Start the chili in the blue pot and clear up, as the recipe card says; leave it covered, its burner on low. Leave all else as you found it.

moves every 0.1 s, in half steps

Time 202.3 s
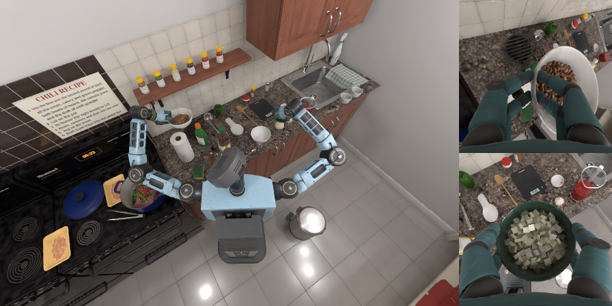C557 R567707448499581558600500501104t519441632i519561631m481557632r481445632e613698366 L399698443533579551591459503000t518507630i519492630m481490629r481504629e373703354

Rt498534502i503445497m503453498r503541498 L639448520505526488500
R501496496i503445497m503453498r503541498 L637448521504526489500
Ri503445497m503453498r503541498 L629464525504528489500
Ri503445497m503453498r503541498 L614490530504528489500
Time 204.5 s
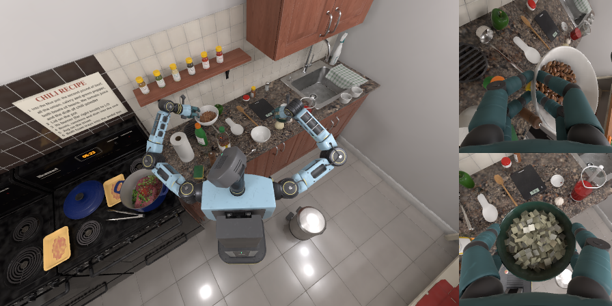C557 R567707448499582558600501501104t519441632i519561631m481557632r481445632e613698366 L436707458558572538581450470000t519507630i519491630m481490629r481503630e384706373

Ri503445497m503453498r503541498 B500500501
Ri503445497m503453498r503541498 B500502506
Ri503445497m503453498r503541498 B499504515
Ri503445497m503453498r503540498 B498507525
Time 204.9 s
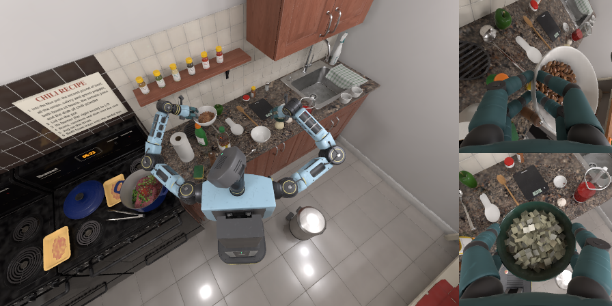C557 R563707450497582558600501504104t519441632i519561631m481557632r481445632e612698368 L432707456557572540582450472000t519507630i519491630m481490629r481503630e382706371

Ri503445497m503453498r503540498 Li499536473m499531480r499471479 B496509535
Ri503445497m503453498r503540498 B496512544
Ri503445497m503453498r503540498 B495514553
Ri503445497m503453498r503540498 B494516561
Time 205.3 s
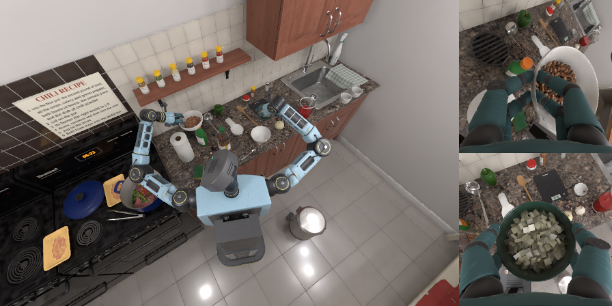C557 R539707456490581557599501517104t519441632i519561631m481557632r481445632e600698379 L408707444551572547585450483000t519507630i519491630m481490629r481503630e372706355

Ri503445497m503453498r503540498 B493517567
R499496494i503445497m503453498r503540498 L499496494 B493519573
Ri503445497m503453498r503540498 B492520578
Ri503445497m503453498r503540498 B492521582
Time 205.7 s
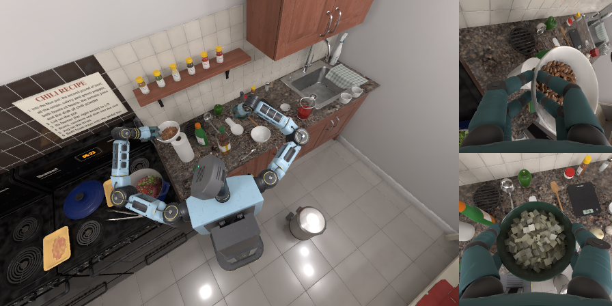C557 R500707458478582553593501538104t519441632i519561631m481557632r481445632e577698396 L375707419540572557587450501000t519507630i519491630m481490629r481503630e358706325

Ri503444497m503453498r503540498 B491521584
Ri503444497m503453498r503540498 B491522585
Ri503444497m503453498r503540498 B491522585
Ri503444497m503453498r503540498 Li499536473m499530481r499471480 B492522585
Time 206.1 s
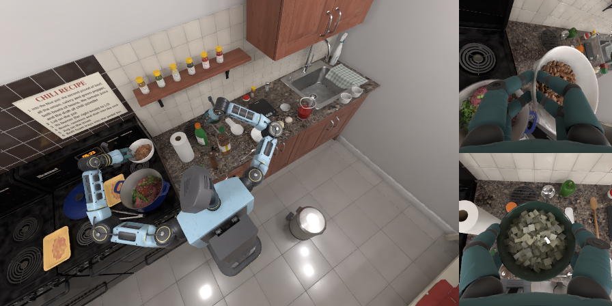C557 R456707450466582547581500559104t519441632i519561631m481557632r481445632e546698409 L344707382525572565584450522000t519507630i519491630m481490629r481503630e351706287

Ri503444497m503453498r503540498 B492521583
Ri503444497m503453498r503540498 B492521579
Ri503444497m503453498r503540498 B493520574
Ri503444497m503453498r503540498 B493518569
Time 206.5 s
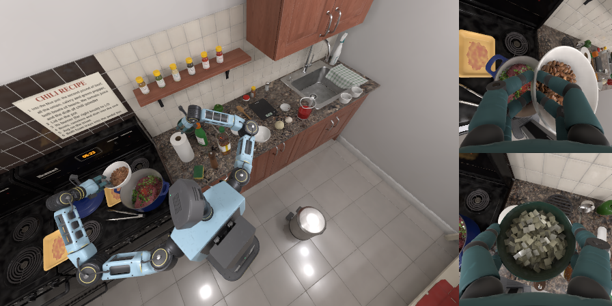C557 R418707434456582538566500575104t519441632i519561631m481557632r481445632e514698413 L324707342510572569577450540000t519507630i519491630m481490629r481503630e352706251

Ri503444497m503453498r503540498 B494516563
Ri503444497m503453498r503540498 B494514555
Ri503444497m503453498r503540498 B496512547
Ri503444497m503453498r503540498 B497510538
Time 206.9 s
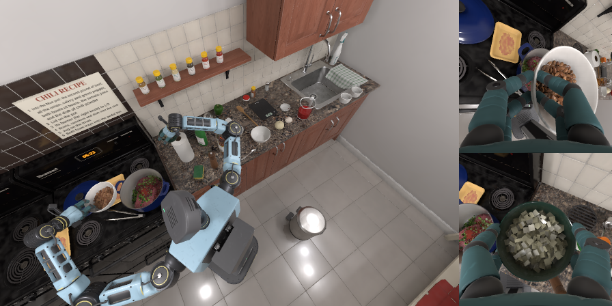C557 R395707418451581531553500584104t519441632i519561631m481557632r481445632e491698412 L316707313500572570570450551000t519507630i519491630m481490629r481503630e358706226

Ri503444497m503453498r503540498 Lt501474482i499536472m499530481r499472480 B498508529
Ri503444497m503453498r503540498 B498505519
Ri503444497m503453498r503540498
Ri503444497m503453498r503540498
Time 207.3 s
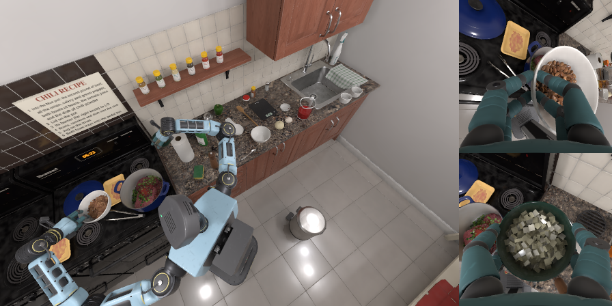C557 R388707412450582529549500587104t519441632i519561631m481557632r481445632e483698411 L314707304496572570567450555000t519507630i519491630m481490629r481503630e362706217

Ri503444497m503453498r503540498
Ri503444497m503453498r503540498
Ri503444497m503453498r503540498
Ri503444497m503453498r503540498
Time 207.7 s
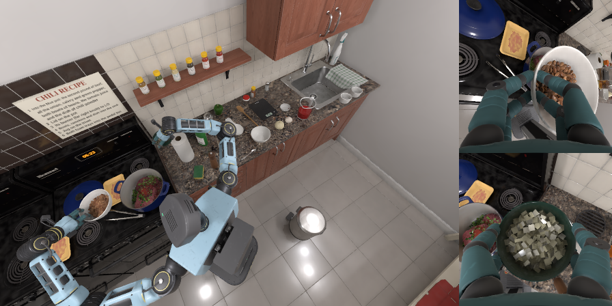C557 R389707413449582528550501587104t519441632i519561631m481557632r481445632e483698411 L315707305497572570567450555000t519507630i519491630m481490629r481503630e361706217

Ri503444497m503453498r503540498
Ri503444497m503453498r503540498
Ri503444497m503453498r503540498
Ri503444497m503453498r503540498
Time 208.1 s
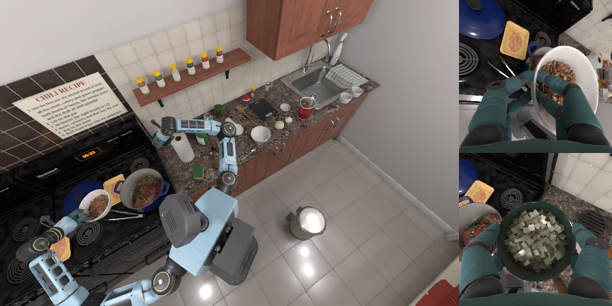C557 R389707413449581528550500587104t519441632i519561631m481557632r481445632e483698411 L315707305496572570567450555000t519507630i519491630m481490629r481503630e361706217

Ri503444497m503453498r503540498 Li499536472m499530481r499472480
Rt498535502i503444497m503453498r503540498 Li499536472m499530481r499472480
Ri503444497m503453498r503540498 Li499536472m499530482r499472481
Ri503444497m503453498r503540498 L505502503500500500500i499536472m499530482r499472481
Ri503444497m503453498r503540498 L504520518499498502500i499536472m499530482r499472481
Ri503444497m503453498r503540498 L502544541497494503500i499536472m499530481r499472481
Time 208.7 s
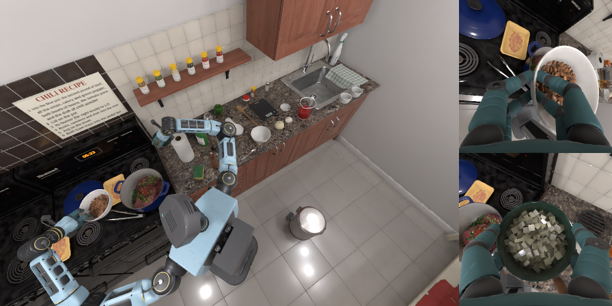C557 R389707413449581528550500587104t519441632i519561631m481557632r481445632e483698411 L315708306496572569567451555000t519507630i519491630m481490630r481503630e361706217

Ri503444497m503453498r503540498 L501574566497490503500
Ri503444497m503453498r503540498 L500594584495488503500
Ri503444497m503453498r503540498 L501602592493488506500
Ri503444497m503453498r503540498 L501596590490490509500
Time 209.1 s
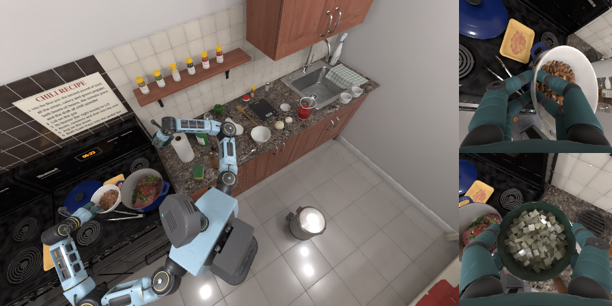C557 R389707413450582528550500587104t519441632i519561631m481557632r481445632e483698411 L314723319490575566565455561000t519506630i519491630m481490630r481503630e359710223

Ri503444497m503453498r503539498 L501580580487494513500
Ri503444497m503453498r503539498 L500558570484500518500t501474481i499537471m499530481r499472480
Ri503444497m503453498r503539498 L500536560481504523500i499536471m499530481r499472480
Ri503444497m503453498r503539498 L499516549475510526500t501474482i499536472m499530481r499472481
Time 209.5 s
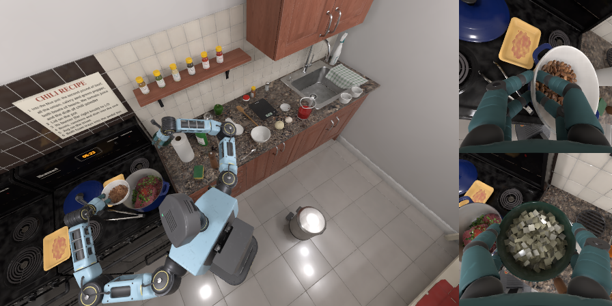C557 R389707413449582528550500587104t519441632i519561631m481557632r481445632e483698411 L313736332481580558568468566000t519506630i519491630m481490630r481503630e357712234

Ri503444497m503453498r503539498 L497496540473514531500i499536472m499530481r499472481
Ri503444497m503454498r503539498 L497480532467518535500i499537472m499530481r499472481
Ri503444497m503454498r503539499 L498470527466518537500i499537472m499530481r499472481
Ri503444497m503454498r503539499 L500470527466520537500i499537472m499530482r499472481
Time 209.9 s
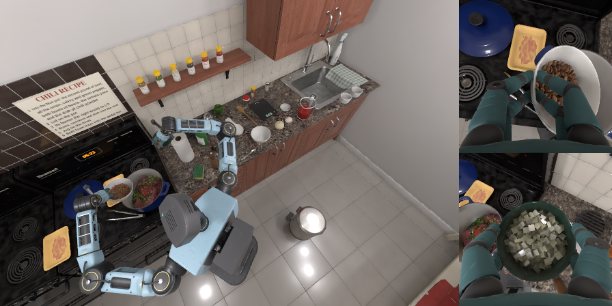C557 R389707413449582528550500587104t519441632i519561631m481557632r481445631e483698411 L312735338470584544578495563000t519506630i519491630m481490630r481504630e357707245

Ri503444497m503454498r503539499 L505474528466520539500i499537472m499530482r499472481
Ri503444497m503454498r503539498 L509480531469520540500i499537472m499530482r499472481
Ri503444497m503454498r503539498 L518486531469520542500i499537471m499530481r499472480
Ri503444497m503454498r503539499 L524488533471522542500i499537472m499530481r499472481
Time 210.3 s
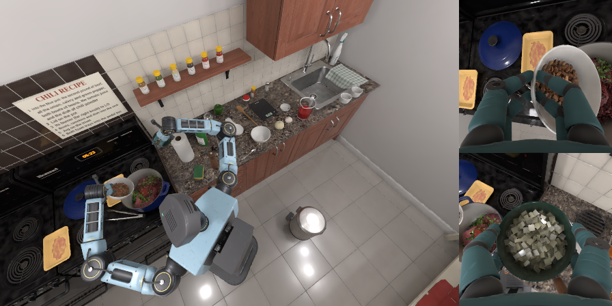C557 R389707413449582528550501587104t519441632i519561631m481557632r481445631e483698411 L312732344454583532582527551000t519506630i519491630m481490630r481504630e359702253

Ri503444497m503454498r503539499 L531488534473522543500i499537471m499530481r499471480
Ri503444497m503454498r503539499 L535486535475520543500i499537471m499530481r499471480
Ri503444497m503454498r503539499 L537484532477520542500i499537471m499530481r499471480
Ri503444497m503454498r503539499 L540482530479518542500i499537471m499530481r499471480
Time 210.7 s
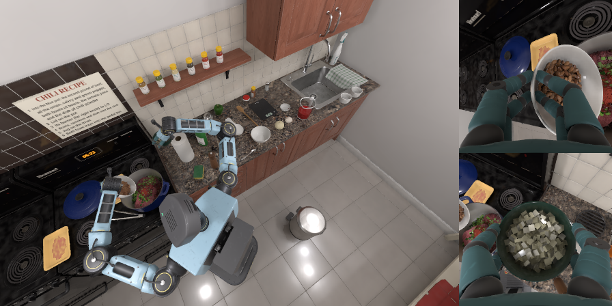C557 R389707413449582528550501587104t519441632i519561631m481557632r481445632e483698411 L317730350437573526577554534000t519506630i519491630m481490630r481504630e361699260

Ri503444497m503454498r503539499 L541480525481518540500i499537471m499530481r499471480
Ri503444497m503454498r503539499 L541480523484516537500i499537471m499530481r499471480
Ri503444497m503454498r503539499 L540480519486516534500i499537471m499530481r499471480
Ri503444497m503454498r503539499 L539482517488516534500i499537471m499530481r499471480
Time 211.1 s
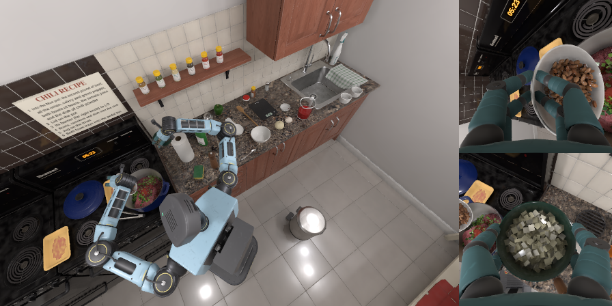C557 R389707413449582528550501587104t519441632i519561631m481557632r481445632e483698411 L323727355424559526564574520000t519506629i519491630m481490630r481504630e362696264

Ri503444497m503454498r503539499 L541484515488514534500t500475482i499537471m499530481r499471480
Ri503444497m503454498r503539499 L542486513488514534500
Ri503444497m503454498r503539499 L544488512489514533500
Ri503444497m503454498r503539499 L545490510489514533500
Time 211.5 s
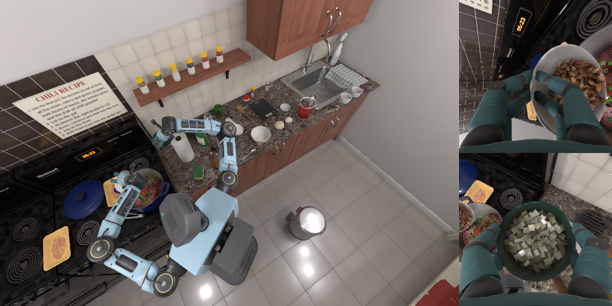C557 R389707413449582528550501587104t519441632i519561631m481557632r481445632e483698411 L329725358415545529549587509000t519505629i519491630m481490630r481504630e364693266

Ri503444497m503454498r503539499 L545494510492514535500
Ri503444497m503454498r503539499 L547494507492514537500
Ri503444497m503454498r503539499 L547498505492514537500e512488518
Ri503444497m503454498r503539499 L548500503492516535500e517476521
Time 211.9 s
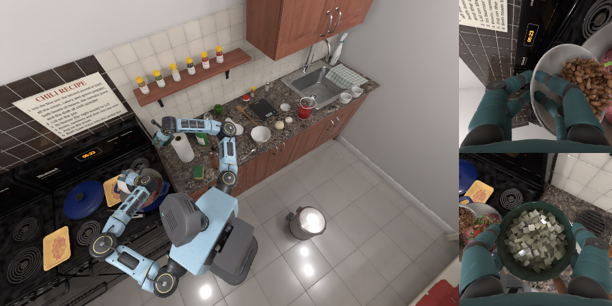C557 R389707413449582528550501587104t519441632i519561631m481557632r481445632e483698411 L337724361411528535530595501000t519505629i519491630m481490630r481504630e366692269

Ri503444497m503454498r503539499 L545502500492514537500e522470524
Ri503444497m503454498r503539499 L545506500494514536500t500476483i499537471m499530480r499471480e527466528
Ri503444497m503454498r503539499 L545508498496514536500i499537471m499531480r499471480e533466533
Ri503444497m503454498r503539499 L544510496496514536500i499537471m499531480r499472480e537466536
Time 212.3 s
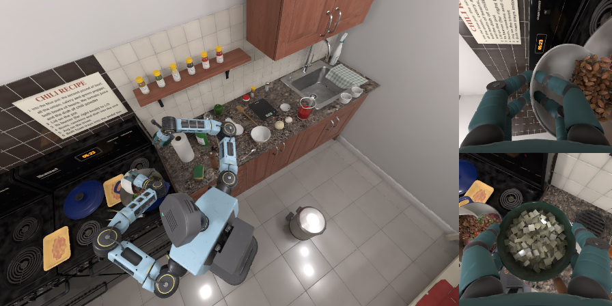C557 R389707413449582528550501587104t519441632i519561631m481557632r481445632e483698411 L345725361410509543508600496000t519505629i519491630m481490630r481504630e370686273

Ri503444497m503454498r503539499 L544512494496514536500i499537471m499531480r499472480e538474538
Ri503444497m503454498r503539499 L539512491497512532500i499537471m499531480r499472481e531486534
Ri503444497m503454498r503539499 L531510493498510527500e525492529
Ri503444497m503454498r503539499 L523506492498508519500e523494525
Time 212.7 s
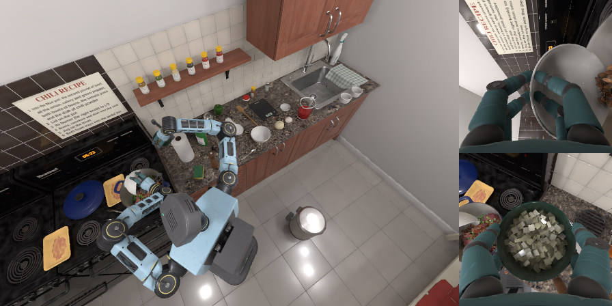C557 R389707413449581528550501587104t519441632i519561631m481557632r481445632e483698411 L351727361413493550489599495000t519505629i519491630m481490630r481504630e376682279

Ri503444497m503454498r503539499 L513504495499504513500e521492520
Ri503444497m503454498r503539499 Le516492515
Ri503444497m503454498r503539499
Ri503444497m503454498r503539499
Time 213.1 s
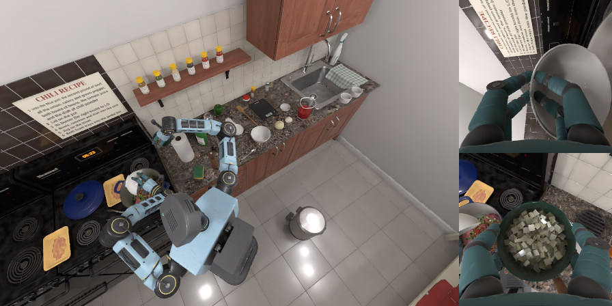C557 R389707413449581528550501587104t519441632i519561631m481557632r481445632e483697411 L353728361415489551484598494000t519505629i519491630m481490630r481504630e378681281

Ri503444497m503454498r503539499 Lt501477484i499537471m499531480r499472481
Ri503444497m503454498r503539499
Ri503444497m503454498r503539499
Ri503444497m503454498r503539499
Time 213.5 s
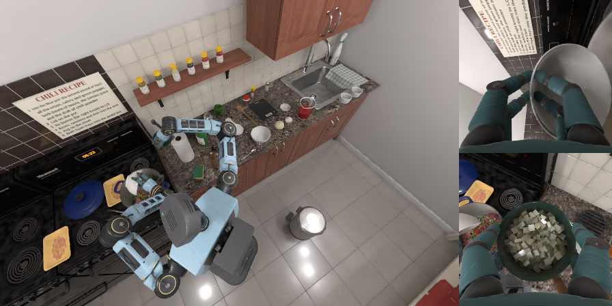C557 R389707413449582528550501587104t519441632i519561631m481557632r481445632e483697411 L353728361415489551484599494000t519505629i519491630m481490630r481504630e378681281

Ri503444497m503454498r503539499
Ri503444497m503454498r503539499
Ri503444497m503454498r503539499
Ri503444497m503454498r503539499 L497494497501498496500
Ri503444497m503454498r503539499 L485490497501494487500
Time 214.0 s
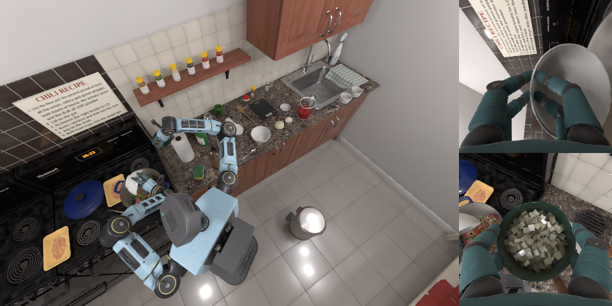C557 R389707413449581528550501587104t519441632i519561631m481557632r481445632e483697411 L353728361415489551484599494000t519505629i519491630m481490630r481504630e378681281

Ri503444497m503454498r503539499 L467482498502488473500
Ri503444497m503454498r503539499 L448476498504482456500
Ri503444497m503454498r503539499 L435474495507478445500
Ri503444497m503454498r503539499 L428476492510476440500
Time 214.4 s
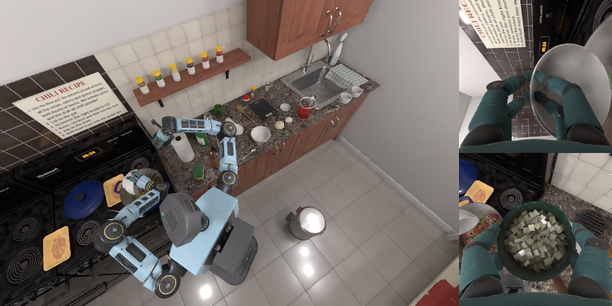C557 R389707413449581528550501587104t519441632i519561631m481557632r481445632e483697411 L345725361410509542508600496000t519505629i519491630m481490630r481504630e375679276

R495504489500494500500i503444497m503454498r503539499 L427484487512476439500t500477485i499537470m499531479r499472481
R481516480500484500500i503444497m503454498r503539499 L428490482512476439500
R460536462500468500500i503444497m503454498r503539499 L428498476514476439500
R438556447500450498500i503444497m503454498r503539499 L429506470519476440500
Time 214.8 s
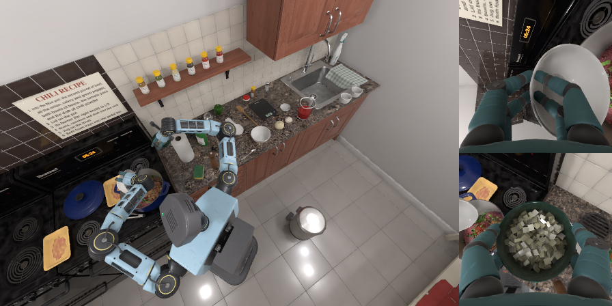C557 R386710411447582524542501591104t519441632i519561631m481557632r481445632e482698411 L332724359413539530543590506000t519505629i519491630m481490630r481504630e370681269

R421572435500438498500i503444497m503454498r503539499 L432512465521476442500
R413578428500432498500i503444497m503454498r503539499 L437520460523476443500
R411580427500430498500i503444497m503454498r503539499 L442520456525476443500
R412580426500430498500i503444497m503454498r503539499 L448518455528476444500
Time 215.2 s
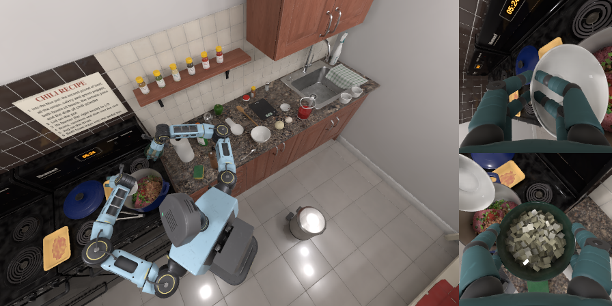C557 R371723400444583503506501600104t519441632i519561631m481557632r481445632e473703411 L320728353428564525569568525000t519505629i519491630m481490630r481504630e365685262

R412578426500430500500i503444497m503454498r503539499 L455514451530476444500
R413576428500432500500i503444497m503454498r503539499 L461510450532476445500
R418568433503436497500i503444497m503454498r503539499 L467506448535474447500
R426560440509442496500t498536502i503444497m503454498r503539499 L476506450535474448500
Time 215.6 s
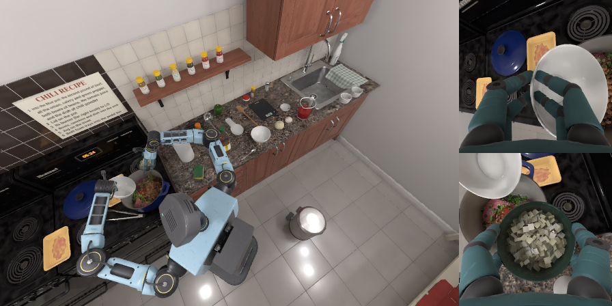C557 R356737388449584481466501594104t519441632i519561631m481557632r481445632e458708408 L313731345448580530582536546000t519505629i519491630m481490630r481504630e361690254

R438544447517448494500i503444497m503454498r503539499 L484508452537476450500
R451532458525454492500i503444497m503454498r503539499 L496514456540476451500
R464514470533462490500i503444497m503454498r503539499 L504520458542476453500i499537470r499472482
R475502479538470489500i503444497m503454498r503539499 L511524458543474457500
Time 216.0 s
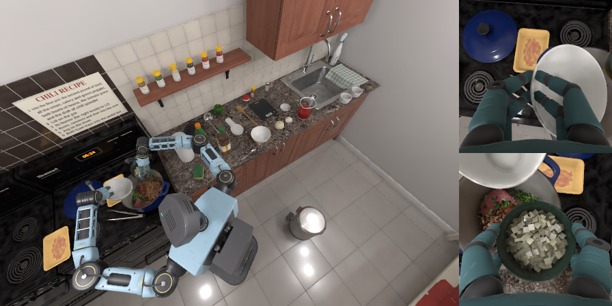C557 R346744380460589478440493580104t519441632i519561631m481557632r481445632e444708400 L311734339468585543579499562000t519505629i519491630m481490630r481504630e358696244

R482490486545476489500i503444497m503454498r503539499 L513524450542474459500
R489484490549478488500i503444497m503454498r503539499 L512522439539474464500
R492480492551480490500i503444497m503454498r503539499 L512518421534474469500
R494478491552480492500i503444497m503454498r503539499 L514514404529472477500
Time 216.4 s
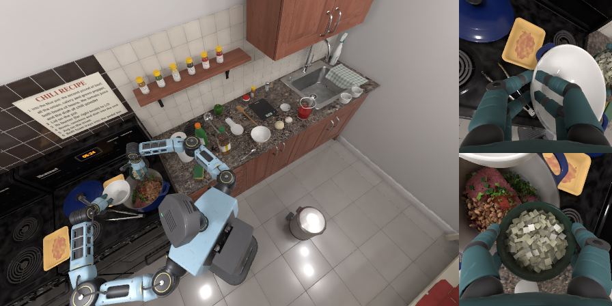C557 R343743379467594495430479568104t519441632i519561631m481557632r481445631e436703392 L313738331477580556567471569000t519506629i519491630m481490630r481504630e358703228

R493476487552482494500i503444497m503454498r503539499 L516510385523470482500
R494474485552482496500i503444497m503454498r503539499 L516504371518470488500
R496474484551482498500i503444497m503454498r503539499 L516502360513470493500
R498478484549482499500i503444497m503454498r503539499 L515500355511470495500
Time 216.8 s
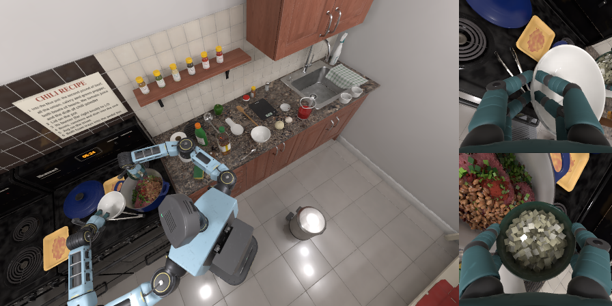C557 R341739377470592524421462548104t519441632i519561631m481557632r481445632e431697386 L315740308473573562548454575000t519506629i519491630m481490630r481504630e366707207

R498480482547482499500i503444497m503454498r503539499 L514500367509472496500
R500480482546482501500i503444497m503454498r503539499 L513498392507478496500
R502482481544484502500i503444497m503454498r503539499 L510498430505484497500
R502484483544484504500i503444497m503454498r503539499 L508498465
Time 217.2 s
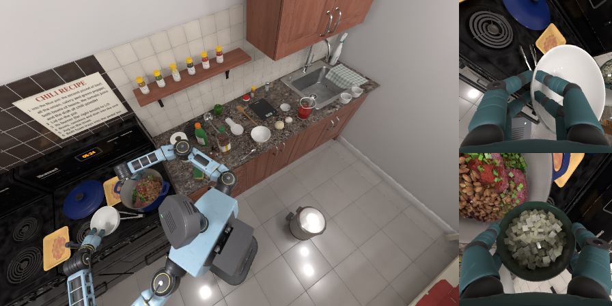C557 R340736375466583545417452527104t519441632i519561631m481557632r481445632e429694382 L316740288465571561536450579000t519506629i519491630m481490630r481504630e378709191

R502488481542484504500i503444497m503454498r503539499 L505498488
R502488481543484506500i503444497m503454498r503539499
R505490478543484506500i503444497m503454498r503539499 Lt500477485i499538469m499531479r499472482
R507490476543484506500i503444497m503454498r503539499
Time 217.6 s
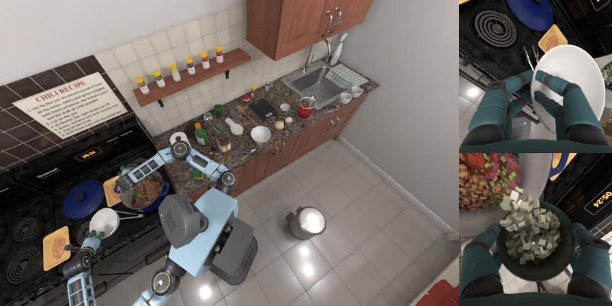C557 R339734372459568561417445506104t519441632i519561631m481557632r481445632e428691378 L316741287465571561535450579000t519506629i519491630m481490630r481504630e379709190

R509490477543484508500i503444497m503454498r503539499
R509492477541484509500t500533501i500447497m500450496r500548496
R509494479542484511500
R509498479542484511500
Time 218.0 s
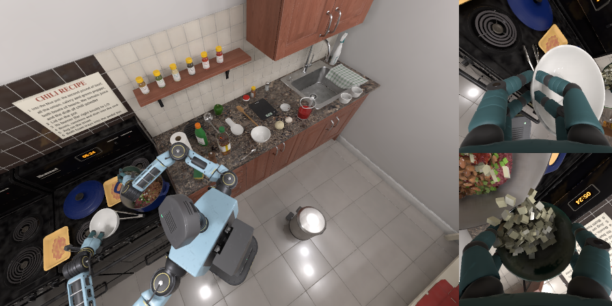C557 R340733368450549572420442483104t519441632i519561631m481557632r481445632e427689375 L316741287465571561535450579000t519506629i519491630m481490630r481504630e379709190

R511500479540482513500
R511500479541484515500
R513500478541484515500
R514502480541484515500
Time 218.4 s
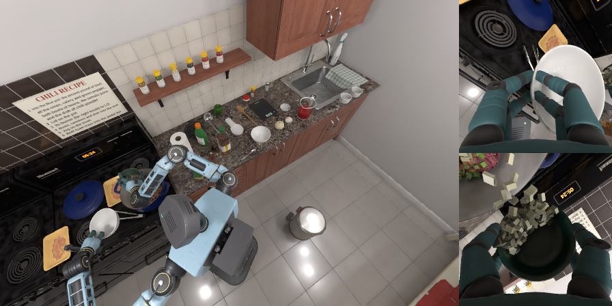C557 R341733365439526575428443461104t520441631i519561631m481557632r481445632e425688372 L316741287465571561535450579000t519506629i519491630m481490630r481504630e379709190

R516504480539484515500 L504496501
R517506484539484517500
R515504486532486515500
R510502491519492510500
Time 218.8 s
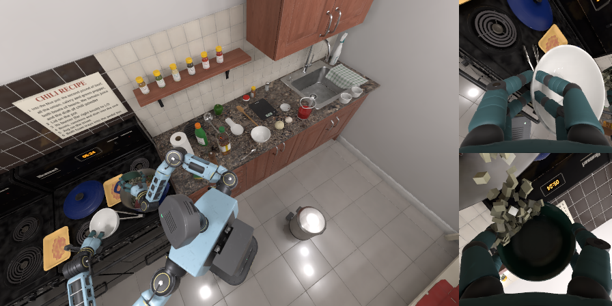C557 R343733361431503572438448442104t520441631i519561631m481557632r481445632e424688368 L316741287465571561535450579000t519506629i519491630m481490630r481504630e379709190

hold
hold
hold
R504498501502500501500
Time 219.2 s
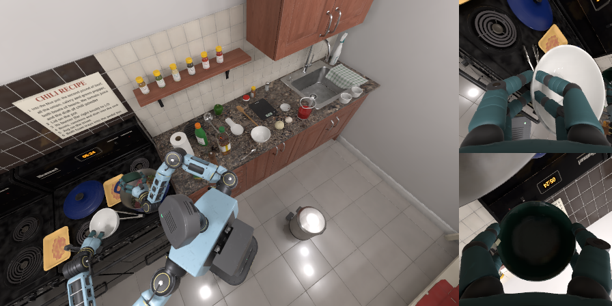C557 R343733361430499571439448440104t520441631i519561631m481557632r481445632e423688367 L316741287465571561535450579000t519506629i519491630m481490630r481504630e379709190

R508502498512496507500
R511506493523490511500
R512506491526488512500
R512504491521490511500
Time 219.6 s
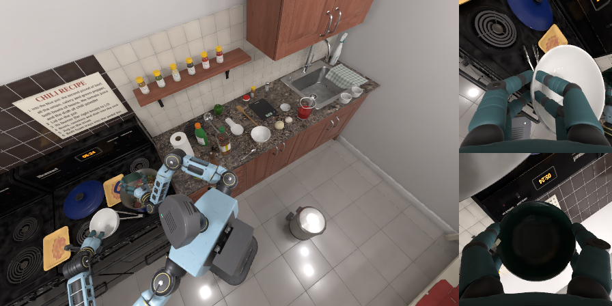C557 R344734360427489567444452432104t520441631i519561631m481557632r481445632e422689365 L316741287465571561535450579000t519506629i519491630m481490630r481504630e379709190

R509502496514494509500
hold
hold
R504498501
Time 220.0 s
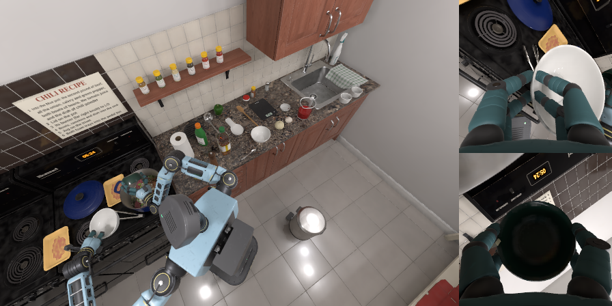C557 R344734359426482564448455427104t520441631i519561631m481557632r481445632e421690364 L316741287465571561535450579000t519506629i519491630m481490630r481504630e379709190

hold
hold
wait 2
R504498501514504489500
R504498501529508477500
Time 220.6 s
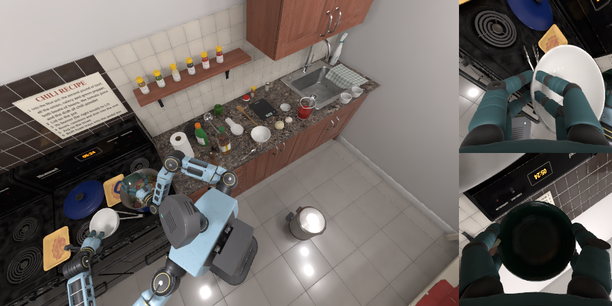C557 R344735359426482565446459427104t520441631i519561631m481557632r481445632e421690364 L316741287465571561535450579000t519506629i519491630m481490630r481504630e379709190

R504496501549512457500
R504496499565516445500
R504496499575518435500
R504498499577520434500e500480455
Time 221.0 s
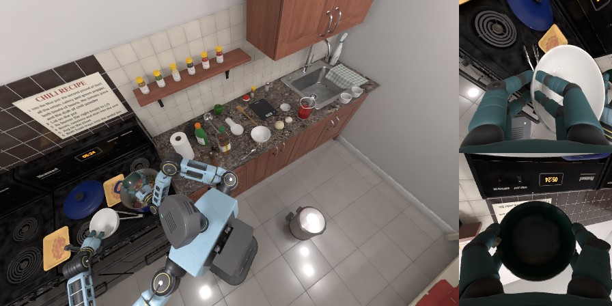C557 R344734359426481564434508426104t520441631i519561631m481557632r481445632e421686357 L316741287465571561535450579000t519506629i519491630m481490630r481504630e379709190

R504496501567518443500e501490477
R504498501551514457500e501500494
R505498503529508475500
R505498503514504489500
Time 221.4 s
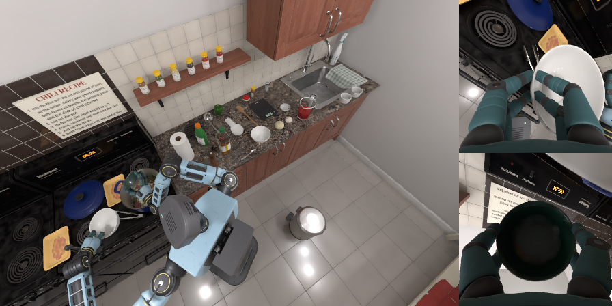C557 R344734359426481565435545438104t520441631i519561631m481557632r481445632e421684354 L316741287465571561535450579000t519506629i519491630m481490630r481504630e379709190

hold
hold
hold
R502498501489500507500
R501496504477500514500
